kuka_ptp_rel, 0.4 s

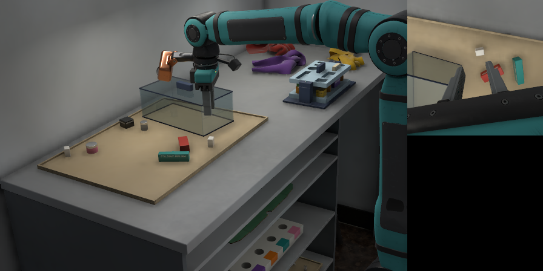R joints 12 -2 101 -1 81 -30, 625 -119 119, 0 -1 -100, -32 95 -1, 38. Base. Camera -153 1224 735, 47 -78 -41, -87 -49 -6

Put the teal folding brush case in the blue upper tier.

PTP_REL {A1 -8.17, A2 2.42, A3 1.35, A4 0.25, A5 -3.81, A6 4.66}
